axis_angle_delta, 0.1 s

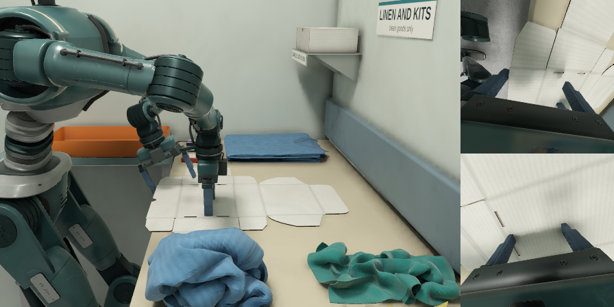R 399 -51 15, 1 0 -100, 5 100 0, 94. L 295 95 20, 39 -1 -92, 92 0 39, 110. Base. Camera 410 -1098 455, 4 96 -28, 100 -4 0

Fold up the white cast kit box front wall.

right position: -0.5 -0.1 -1.0; rotation: 0.47 0.79 -0.38 1.1; gripper: 9.4
left position: 0.7 0.1 1.3; rotation: 0.31 -0.94 -0.11 0.5
